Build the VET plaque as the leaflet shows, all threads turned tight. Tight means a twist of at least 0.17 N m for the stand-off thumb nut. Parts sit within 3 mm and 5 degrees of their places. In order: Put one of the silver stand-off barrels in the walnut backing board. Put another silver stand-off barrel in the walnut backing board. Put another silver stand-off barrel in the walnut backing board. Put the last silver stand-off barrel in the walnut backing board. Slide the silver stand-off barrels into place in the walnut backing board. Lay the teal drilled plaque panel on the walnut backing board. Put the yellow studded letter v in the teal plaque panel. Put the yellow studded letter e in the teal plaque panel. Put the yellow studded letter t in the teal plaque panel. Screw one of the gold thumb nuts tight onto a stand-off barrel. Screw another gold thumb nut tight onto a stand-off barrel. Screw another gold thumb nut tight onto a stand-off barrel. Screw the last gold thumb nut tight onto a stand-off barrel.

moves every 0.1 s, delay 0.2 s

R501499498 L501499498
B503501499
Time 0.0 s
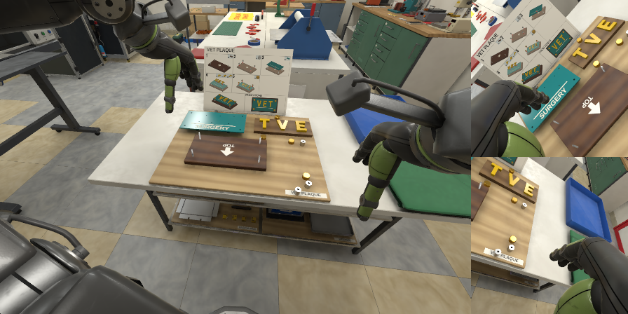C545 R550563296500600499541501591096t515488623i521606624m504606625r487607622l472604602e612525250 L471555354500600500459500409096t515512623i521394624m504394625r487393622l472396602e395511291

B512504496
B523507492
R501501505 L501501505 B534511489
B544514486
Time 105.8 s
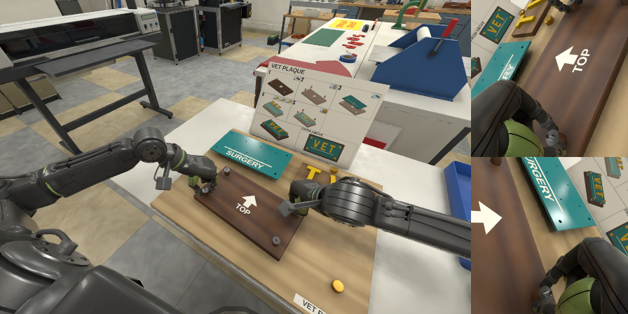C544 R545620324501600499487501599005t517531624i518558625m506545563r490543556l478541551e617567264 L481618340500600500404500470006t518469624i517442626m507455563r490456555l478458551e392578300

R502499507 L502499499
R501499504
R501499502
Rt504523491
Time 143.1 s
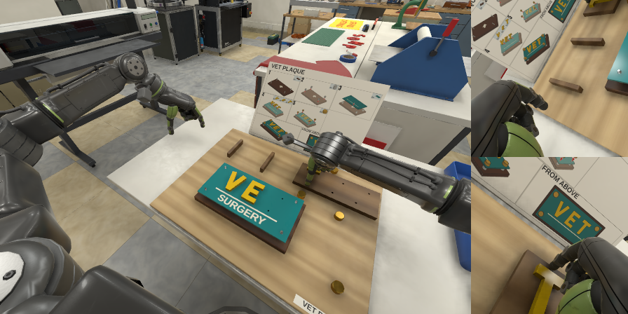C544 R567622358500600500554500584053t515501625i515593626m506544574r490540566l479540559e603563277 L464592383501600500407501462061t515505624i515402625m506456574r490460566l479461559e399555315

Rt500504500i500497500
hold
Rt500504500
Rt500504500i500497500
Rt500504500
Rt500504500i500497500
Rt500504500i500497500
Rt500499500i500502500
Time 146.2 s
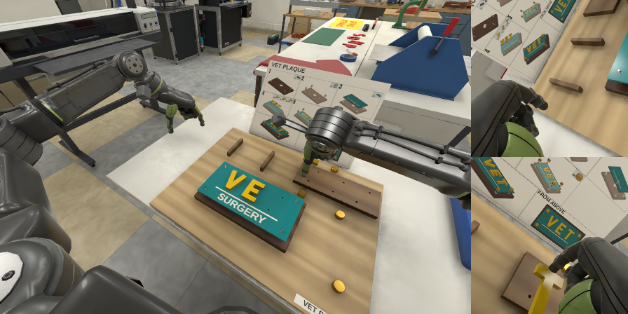C544 R554601347500600500554500584043t515508625i515587626m506545562r490542556l478541551e603552279 L463590383501600500407501462061t515505624i515402625m506456574r490460566l479461559e399555315

R462502467
R464507469e477504513
R474511477e482496510
R489517489e490497505
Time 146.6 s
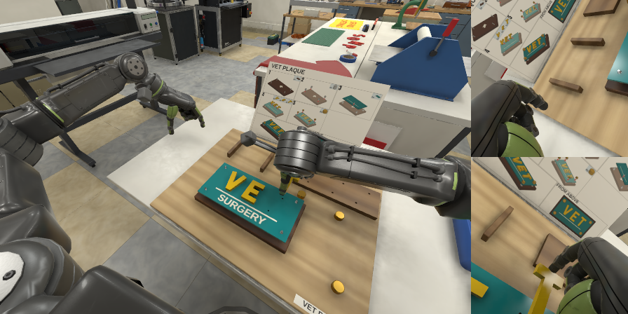C544 R537603333500600500554500584043t515508625i515587626m506545562r490542556l478541551e596553284 L464592383501600500407500462061t515505624i515402625m506456574r490460566l479461559e399555315

R498514496
R501506499
R501500499
hold
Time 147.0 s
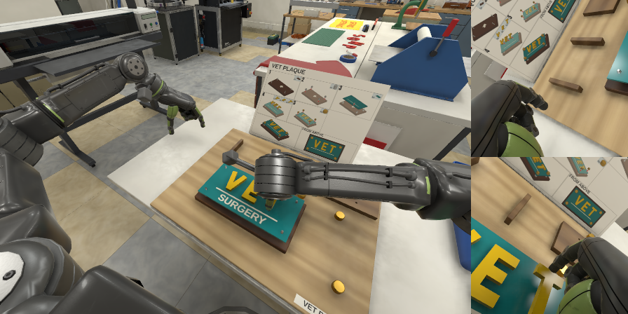C544 R530609327500600500554500584043t515508625i515587626m506545562r490542556l478541551e591553286 L464592383501600500407501462061t515505624i515402625m506456574r490460566l479461559e400555315

hold
R500500499
R500502499
R501504499
R501504499
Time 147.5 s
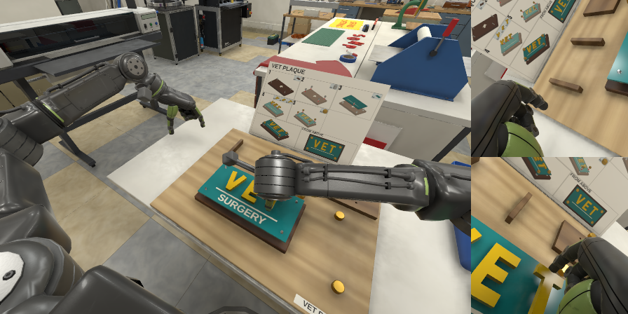C544 R530609327500600500554500584043t515508625i515587626m506545562r490542556l478541551e591553286 L464591383501600500407501462061t515505624i515402625m506456574r490460566l479461559e400555315

R501504499
R500505499
R500505498
R501499498
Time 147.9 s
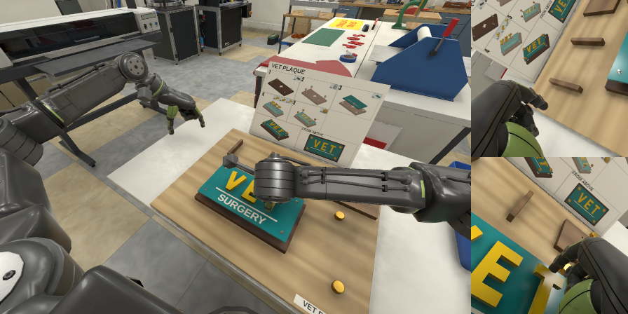C544 R530611327500600500554500584043t515508625i515587626m506545562r490542556l478541551e591555286 L464591383501600500407501462061t515505624i515402625m506456574r490460566l479461559e399555315

R501498498
hold
hold
hold
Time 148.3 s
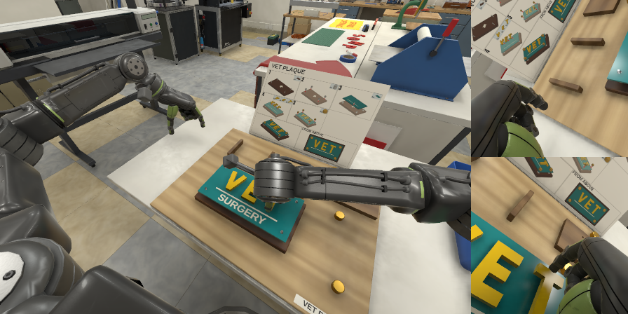C544 R530611327500600500554500584043t515508625i515587625m506545562r490542556l478541551e591555286 L464591383501600500407501462061t515505624i515402625m506456574r490460566l479461559e400555316

hold
hold
R500499499
R499500500
